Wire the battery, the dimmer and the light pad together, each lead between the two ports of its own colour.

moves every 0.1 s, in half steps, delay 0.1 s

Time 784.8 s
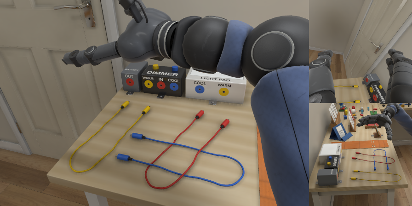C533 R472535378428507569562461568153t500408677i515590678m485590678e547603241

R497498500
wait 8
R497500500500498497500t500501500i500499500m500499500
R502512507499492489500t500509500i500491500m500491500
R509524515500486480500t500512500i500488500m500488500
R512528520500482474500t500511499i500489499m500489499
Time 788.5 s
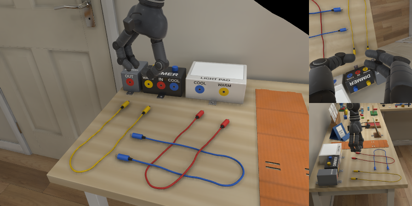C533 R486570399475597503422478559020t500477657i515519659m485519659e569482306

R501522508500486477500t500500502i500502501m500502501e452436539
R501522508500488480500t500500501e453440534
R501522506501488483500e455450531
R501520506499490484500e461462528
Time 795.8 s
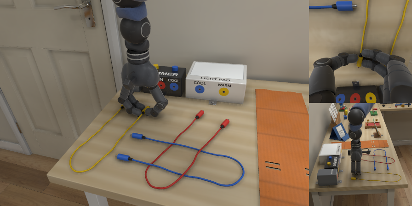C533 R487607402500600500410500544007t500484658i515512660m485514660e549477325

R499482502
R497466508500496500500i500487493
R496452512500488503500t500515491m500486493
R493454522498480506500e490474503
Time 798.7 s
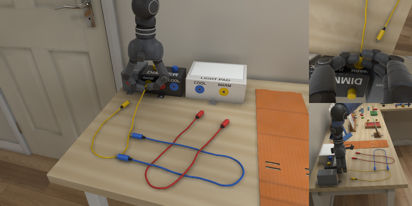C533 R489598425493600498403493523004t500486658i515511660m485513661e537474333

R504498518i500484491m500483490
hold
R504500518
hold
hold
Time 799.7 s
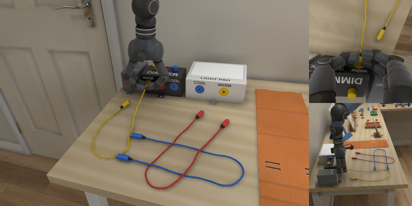C533 R489598425493600499403493523003t500486658i515510660m485512660e537474333

R496498499
hold
hold
R497500500t500516489i500487492m500485491
R498500503t500507495i500496496m500494496
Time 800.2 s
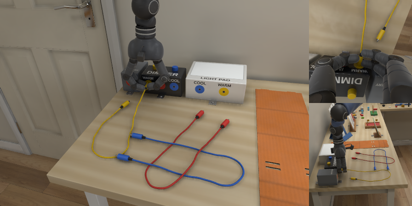C533 R489598425493600499403493523003t500486658i515510660m485512660e538474333

Rt500496500i500507499m500505499
R497496500t500492501i500511500m500509499e495500504
R498480496t500491502i500511501m500509500e500484497
R499460484t500493501i500507501
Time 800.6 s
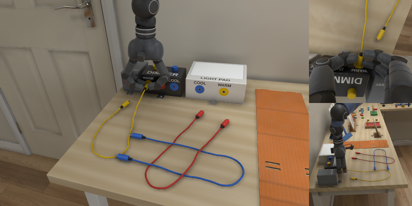C533 R489597425493600499403493523015t500481658i515517659m485518659e537474333

R507446462500502500500t500498500i500502501m500502501
R518450441500506500500
R546468434500514497500
R570490436498522496500e563492445
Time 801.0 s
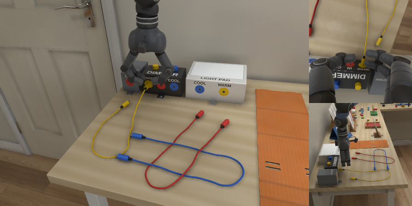C533 R492587416493600500404493526022t500477659i515522660m485522660e544467327

R587504441498528496500
R589506448499530494500
R585506452499528494500
R578506455498524493500e543502455
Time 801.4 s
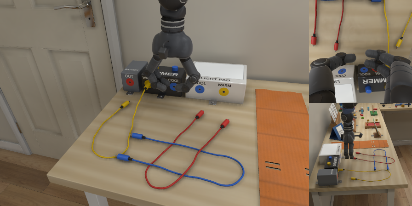C533 R512589404497600501411497545022t500477659i515521660m485522660e559466314

R568506462498520496500
R555502469498516496500
R542502475498510496500
R528500484500506497500
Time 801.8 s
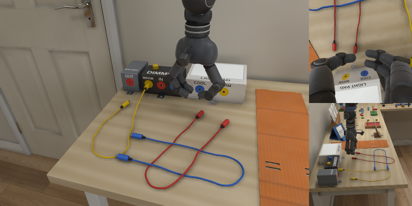C533 R526590396499600500418499558022t500477659i515521660m485521660e568467304

R515500491
hold
R498498499
hold
hold
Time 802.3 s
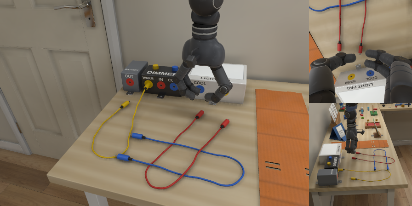C533 R529591394500600500419500559022t500477659i515521660m485521660e570467301

R496512495
R493530492
R490542490e498524509
R490546490
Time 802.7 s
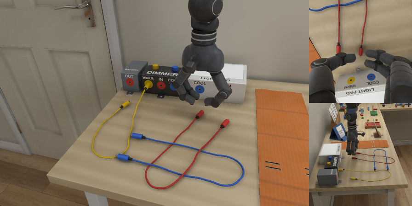C533 R529597393500600500419500559022t500477659i515521660m485521660e570470302

R491542493500498500500
R494538495
R495528496
R497518498
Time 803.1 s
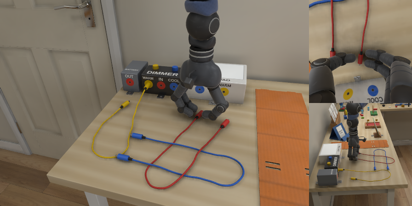C533 R528605392500600499419500558022t500477659i515521660m485521660e570474303

R497506500
R497502500
hold
hold
hold
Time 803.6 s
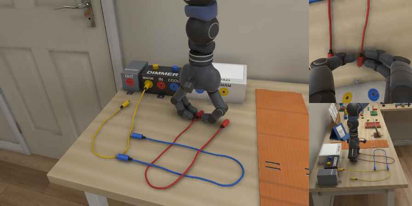C533 R528606392500600500419500558021t500477658i515521660m485521660e570476303

Rt500506500i500495500m500495500
hold
hold
Rt500503500i500495500m500496500
Rm500496501
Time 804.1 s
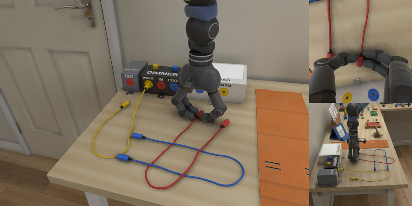C533 R528606392500600500419500558011t500483658i515516660m485516659e570476303

Rt500503501i500496501m500496501
Rt500498500i500496500m500501500
Rt500502499i500498499m500498499
Rt500509495i500493496m500492496
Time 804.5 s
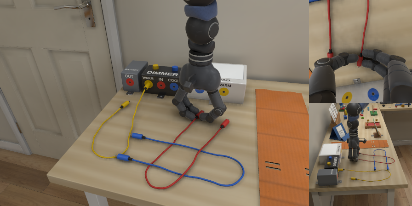C533 R528606392500600500419500558009t500483659i515513660m485515660e570476303

Rt500515492i500489494m500487494
R497494498t500516490i500488493m500486493
R496482499t500515491
R493462502502498501500i500488493
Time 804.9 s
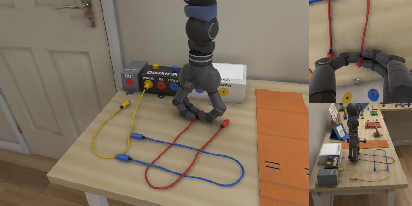C533 R527606392500600500419500558004t500486657i515512659m485513659e570476303

R488444506504494505500
R475436509505488509500i500487493e508472483
R456440517508482516500e507476485
R445456525510480520500
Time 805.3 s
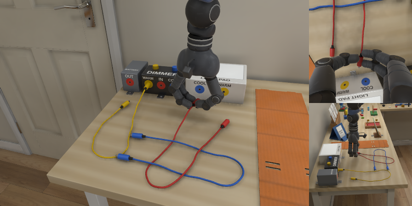C533 R523595394495600503415494553004t500486657i515512659m485513660e572471301

R435478528510478520500
R430494532508476522500
R429500533509476525500
R432504536507478523500e495536516
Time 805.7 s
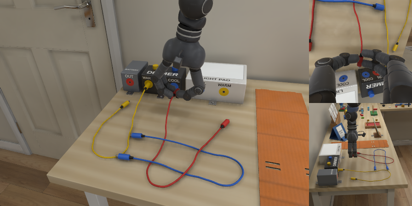C533 R509591401478597507410477536004t500486657i515512659m485513660e572472300

R438512540507480521500e482532529
R452516546505486516500
R471522543503492510500
R490520538502496504500
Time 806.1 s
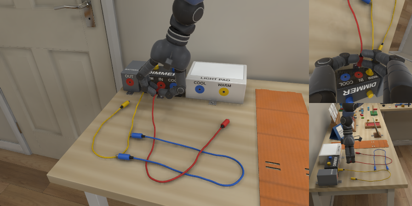C533 R497594410464593507410464524004t500486657i515512659m485513660e568478306

R499516527
R501510516
R499504507
R499500502
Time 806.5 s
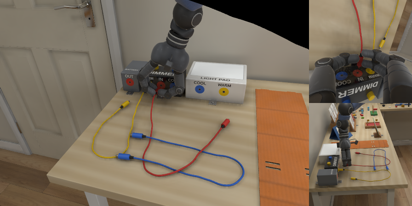C533 R497597415463593507410463522004t500486657i515512659m485513660e565482311

hold
hold
R497498500
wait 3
R502498507500498500500t500516490i500486492m500484492
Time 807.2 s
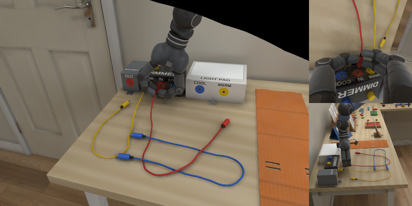C533 R497598416463593507410463522004t500486657i515512659m485513660e564482311

R506498515t500517490i500485492
R505498516500498500500
R502498514t500517489m500484491
R503498512
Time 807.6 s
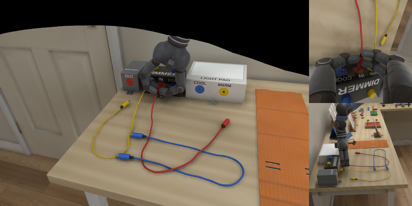C533 R498598419463593506410462521004t500486657i515511660m485513660e563482313

R503496512
R501496511
R503498515
R504498518
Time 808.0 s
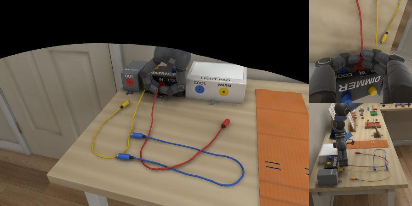C533 R499598420463593506410462521004t500486657i515511660m485513660e561483314

R504498521
R504496521
R504498518
hold
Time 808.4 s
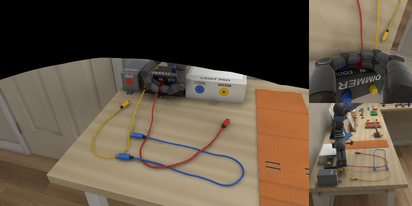C533 R500598422463593506410462521004t500486657i515511660m485513660e560483316

hold
R501496508
R499496502
R498498499
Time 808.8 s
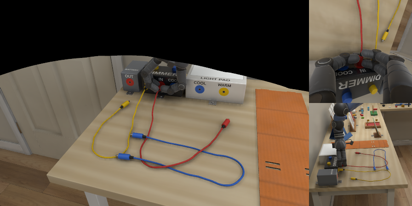C533 R500598422463593507410463521004t500486657i515511660m485513660e560483316

R497498498
hold
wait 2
R497498500t500515491i500487493m500485492
R498498503t500506496i500496497m500494496
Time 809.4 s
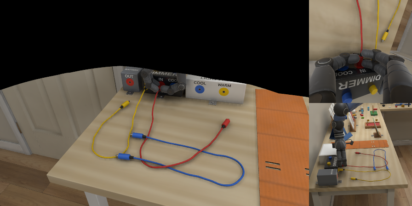C533 R500598422463593507410462521004t500486657i515511660m485513660e561483315

Rt500495501i500506500m500504499
R497494500t500491502i500510500m500508500
R502480491t500490502i500511501m500508500e504490495
R505466481500498500500t500493501i500507500m500507500e511476486
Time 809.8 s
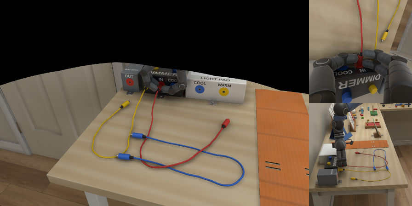C533 R500597422463593506410462521015t500480658i515517660m485518660e561483315

R501454460498492499500t500498500i500502500m500503500
R493454441498482496500m500501500
R482464435500464490500t500501500m500499500
R475482435500446487500
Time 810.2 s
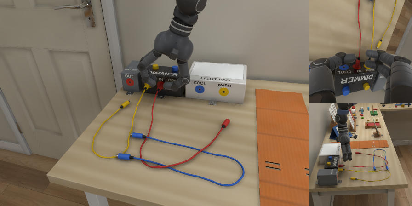C533 R500588412465594503407465512023t500476659i515522660m485522660e564475310

R471490442499438484500e457440530
R473496446502436484500e454440530
R474498449504436485500e453442527
R477500449504436485500e460452522
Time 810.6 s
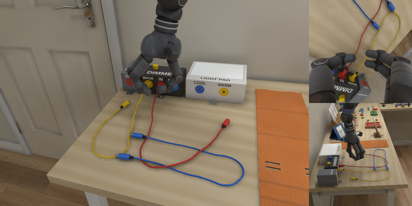C533 R495587399477597492408476468022t500477659i515521660m485522660e558462313

R474502449507436485500e464456517
R474504449510438487500e469456511
R472504448511438489500
R475502445512440491500
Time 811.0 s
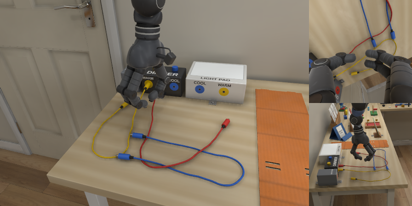C533 R490588388492599491432488428022t500477659i515521660m485521660e551451316

R473504446512444494500
R475504448512450494500
R480502457508462496500
R483500469504476498500e499488494
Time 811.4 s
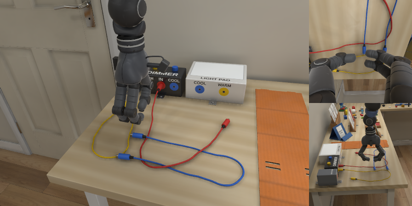C533 R485590377499600499466499406022t500477659i515521660m485521660e549444314

R491500483
R495498494500496500500
R497498498
hold
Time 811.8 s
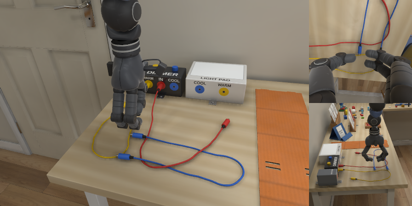C533 R484590374500600500474500403022t500477659i515521660m485521660e549442314

hold
R504514498500498500500
R510532497
R514544495500496500500
R514546495500494500500
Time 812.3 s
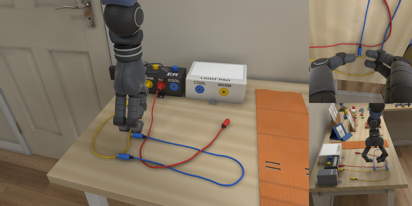C533 R485594374500600500475500403022t500477659i515521660m485521660e550444314

R510542497e505528509
R505536496501498498500
R501526498501498498500
R498518499
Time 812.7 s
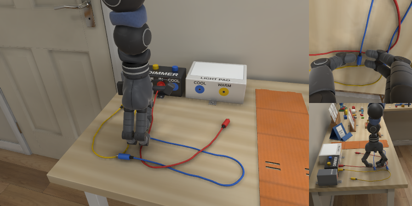C533 R488604373500600500478500402022t500477659i515521660m485521660e550450316

R498508499
hold
R492498501
R486498502
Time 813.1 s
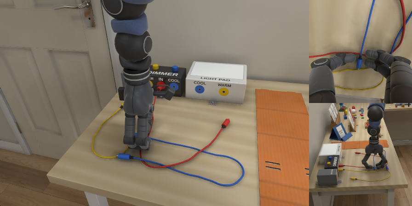C533 R488606373500600500479500402022t500477659i515521660m485521660e551452317

R489498501
R494500501
hold
hold
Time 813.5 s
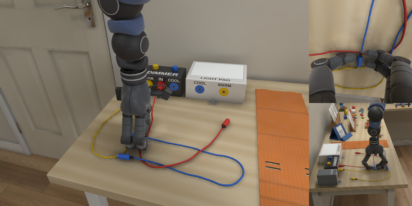C533 R486607373500600500479500402022t500477659i515521660m485521660e550453318

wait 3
Rt500504500i500495500m500495500
hold
Rt500504500m500495500
Rt500503500i500495500m500495500
Rt500503500i500495500m500495500
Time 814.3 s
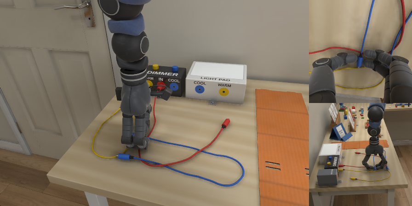C533 R486607373500600500479500402014t500481658i515517660m485517660e550453318

Rt500503500i500495500m500495500
Rt500504500i500495500m500495500
Rt500499500i500495500m500501500
Rt500502499i500498499m500498499
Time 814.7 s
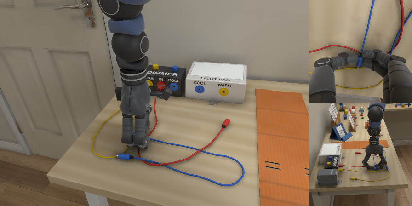C533 R486607373500600500479500402008t500483659i515513660m485513660e550453318

Rt500509495i500493496m500492496
R497500500t500515491i500489493m500487493
Rt500516490i500487492m500486492
R497492500
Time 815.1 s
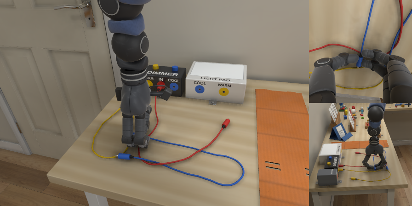C533 R486607373500600500479500402005t500484658i515512660m485512660e550453318

R499478502t500515491i500487493m500486493
R501460506499508502500
R504446511494524501500
R511442519490540503500e505480486
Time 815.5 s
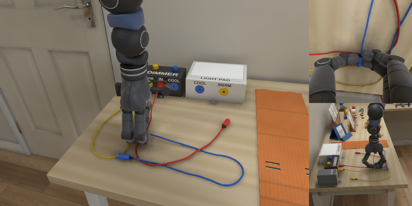C533 R486602374500600500476500403004t500485658i515511659m485512660e550451316

R516448528486552505500e509492489
R520462536485558506500e513512493
R524478541487560507500e519530495
R525488542488560509500e525540494
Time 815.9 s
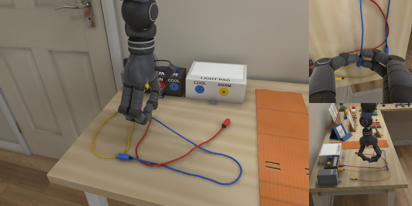C533 R490592379494600492443490418004t500485658i515511660m485512660e552448314

R528496542491560508500e529546492
R525500542493560509500e533550487
R525500540493560512500e535556484
R526502541495560514500e541558476
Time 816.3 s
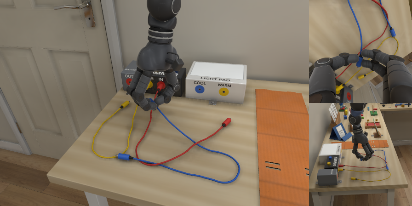C533 R496591389482598489414480453004t500485658i515511659m485512660e558457312

R528504542497560513500e541558474
R528506545499558514500
R526510548500558513500
R525516550501550511500
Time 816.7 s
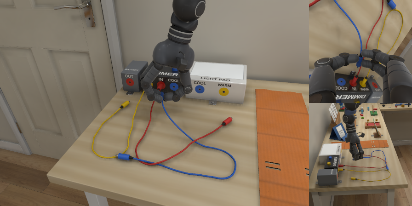C533 R502592399469595497405468496004t500485658i515511659m485512660e567469306

R522520547502534507500
R515520539502518504500
R508516529502508501500
R504508518t500514492i500488494m500487493
